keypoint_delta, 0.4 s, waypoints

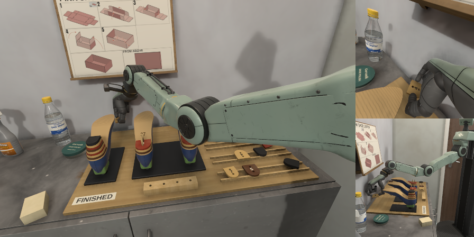R -290 333 705, -22 97 -11, -50 -2 86, 23, tips 22 26 129, 22 85 131, 8 52 82, -14 49 73. Base. Camera 423, -2 43 90, 100 5 0

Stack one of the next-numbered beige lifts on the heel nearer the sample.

R524451474479499517505500497t501510497i502490497m500501495r500501497 B500500500
